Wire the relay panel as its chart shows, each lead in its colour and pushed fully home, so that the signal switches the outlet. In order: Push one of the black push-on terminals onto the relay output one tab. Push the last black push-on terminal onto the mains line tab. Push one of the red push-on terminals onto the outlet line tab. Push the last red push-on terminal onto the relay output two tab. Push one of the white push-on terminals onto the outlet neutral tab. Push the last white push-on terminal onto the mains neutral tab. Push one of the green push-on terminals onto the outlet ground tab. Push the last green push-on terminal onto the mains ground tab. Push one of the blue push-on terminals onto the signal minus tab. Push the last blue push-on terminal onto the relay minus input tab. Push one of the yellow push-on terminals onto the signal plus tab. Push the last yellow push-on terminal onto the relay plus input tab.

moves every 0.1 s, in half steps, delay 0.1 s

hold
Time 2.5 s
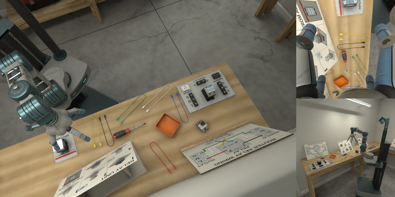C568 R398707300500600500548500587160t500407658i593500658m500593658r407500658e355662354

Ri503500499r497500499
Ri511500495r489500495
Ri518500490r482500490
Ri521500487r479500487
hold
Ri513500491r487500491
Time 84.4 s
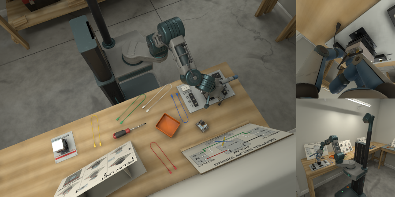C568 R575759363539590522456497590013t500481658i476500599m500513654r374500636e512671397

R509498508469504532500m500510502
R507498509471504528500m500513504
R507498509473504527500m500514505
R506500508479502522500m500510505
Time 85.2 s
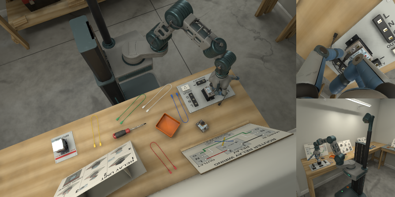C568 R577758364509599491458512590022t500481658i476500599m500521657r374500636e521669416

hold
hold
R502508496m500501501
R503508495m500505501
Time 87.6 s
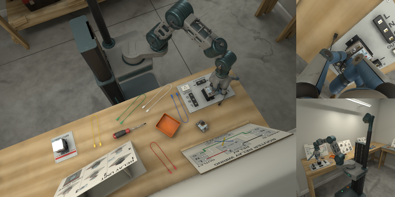C568 R577759364508599491458512590002t500490657i476500599m500511656r374500636e522669416

R503502500
R506498501
R510492503t500506499
R511482504502506496500
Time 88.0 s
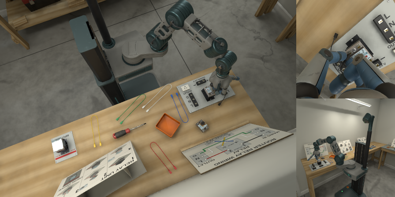C568 R577758364508599491458512590002t500491657i476500599m500512656r374500636e522669416

R514472504504512492500t500505499m500495498
R517458505509522485500t500504499m500494499
R519448505512530480500t500503498
R519440505515536478500
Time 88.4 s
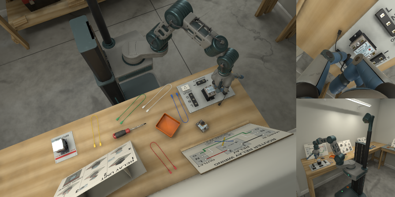C568 R581753365513599493467511594002t500492658i476500599m500513657r374500636e520669416

R519436505517540476500
R517432502512542480500
R514432499505546483500
R511430494496548488500
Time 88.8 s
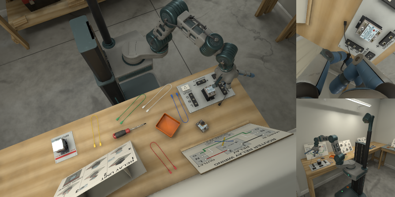C568 R585739366527596496496505600002t500491658i476500599m500512658r374500636e515666416

R507430489487550490500
R504430489483552491500
R504430489480552491500
R504430489477552487500
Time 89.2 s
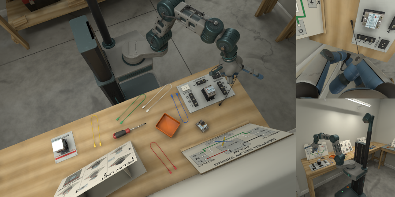C568 R587725363531593479532511594002t500491658i476500599m500512658r374500636e513664425

R503430488478550485500
R501430489478550482500
R503432488477548477500
R503436488479544476500
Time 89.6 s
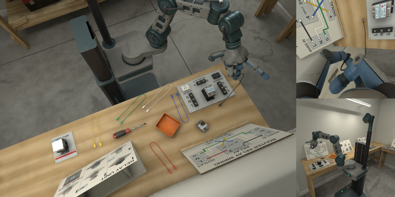C568 R587710360529585455566517574002t500491658i476500599m500512658r374500636e514664433

R501442489480540478500
R503456490483530482500
R503472495488518489500
R500486497493508495500
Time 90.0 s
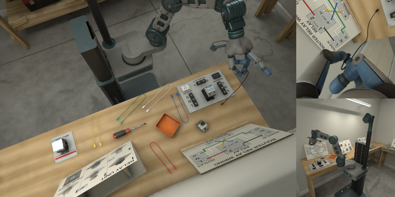C568 R588697357527573437586512550002t500491658i476500599m500512658r374500636e518666437

hold
hold
hold
hold
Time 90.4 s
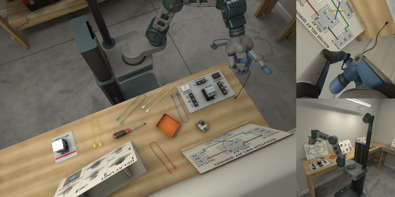C568 R588695357526571434588512547002t500491658i476500599m500512658r374500636e518666438

hold
hold
R499500498 B501500500
R495500497 B503500500
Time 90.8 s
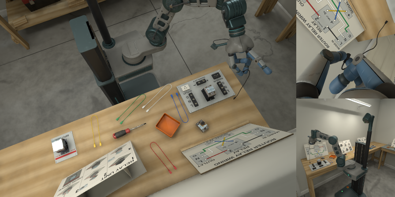C568 R588695357526571434587512547002t500491658i476500599m500512658r374500636e518666438

R492500496 B504500500
R489500496 B505500500
R486498496 B506500500
R486498496 B508500500
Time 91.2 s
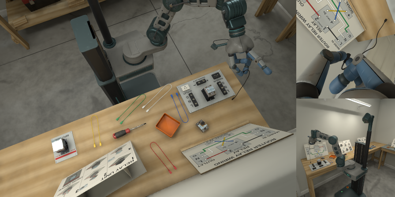C568 R588695357526571434588512547002t500491658i476500599m500512658r374500636e518665439

R485500494 B509500500
R481500492 B510500500
R477500490 B511500500
R475500491 B512500500
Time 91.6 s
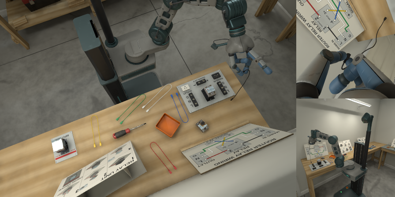C568 R588695357526570434587512547002t500491658i476500599m500512658r374500636e519664441

R474500490 B513500500
R473500488 B514500499
R470500488500502500500 B514500499
R471500490 B515500500
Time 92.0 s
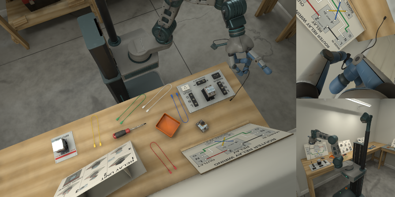C568 R588695357526570434587512547002t500491658i476500599m500512658r374500636e520663444

R470498488 B516500500
R470500488 B516500500
R469500486 B516500500
R466498486 B516500500
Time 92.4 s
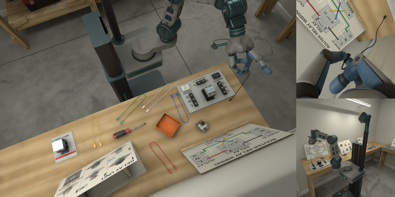C568 R588695357525570434588512546002t500491658i476500599m500512658r374500636e522662447

R467500488 B516500500
R467500488 B517500500
R467500488 B517500500
R470500488 B516500500
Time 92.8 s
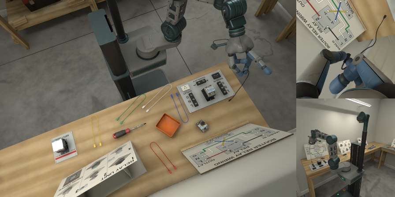C568 R588695357525570434588512546002t500491658i476500599m500512658r374500636e524662451

R469500486 B516500500
R468498489 B515500500
R471500490 B515500499
R471500490 B514500499
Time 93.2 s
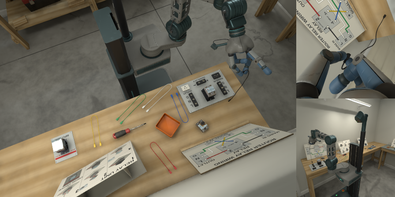C568 R588695357525570434588512546002t500491658i476500599m500512658r374500636e528662455

R474500490 B513500500
R476500489 B512500500
R477500490 B512500500
R480500491 B511500500
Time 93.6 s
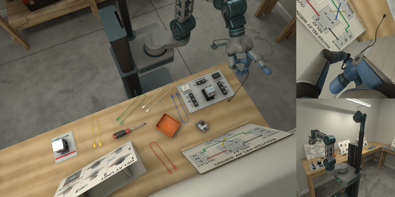C568 R587695357525570434588512546002t500491658i476500599m500512658r374500636e531662458

R482500494 B509500500
R482498494 B508500500
R485498494 B507500500
R489500496 B506500500
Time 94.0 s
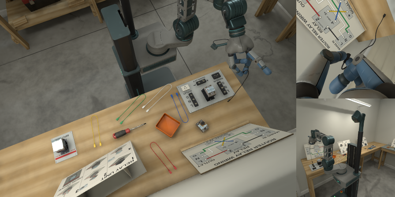C568 R587695356525570434588512546002t500491658i476500599m500512658r374500636e534662460

R490500497 B505500500
R492500496 B503500500
R496500498 B502500500
hold
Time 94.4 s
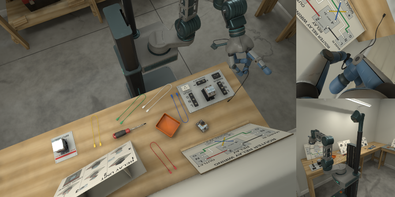C568 R588695357525570434588512546002t500491658i476500599m500512658r374500636e536662461

hold
hold
hold
R500500500
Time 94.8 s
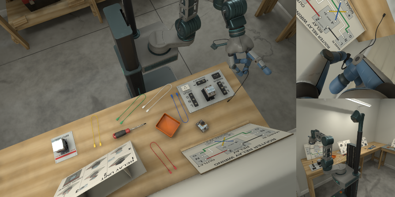C568 R587695357525570434588512546002t500491658i476500599m500512658r374500636e536662461

hold
hold
R506500495498504497500
R515498490497510492500
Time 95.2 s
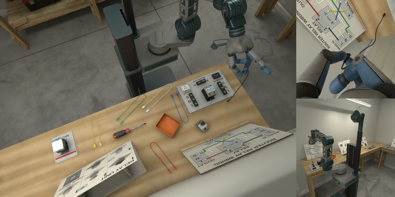C568 R587695356525570434588512546002t500491658i476500599m500512658r374500636e536662461

R532496482494518487500
R546496474492526481500
R553500470489530476500
R555504469487532474500
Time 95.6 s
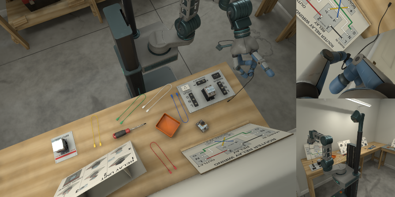C568 R593695353523566428594505534002t500491658i476500599m500512658r374500636e539662458

R544516478490530477500
R534532491492524483500
R522546508495520491500
R510558523499518496500
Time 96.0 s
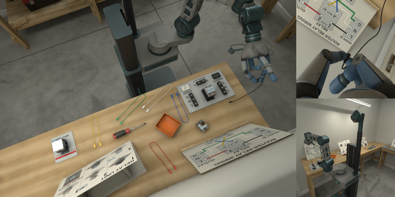C568 R603698348517557420599491514002t500491658i476500599m500512658r374500636e547662453

R507564538502520499500
R508564552503522500500
R510562564506524501500
R508562571506526501500
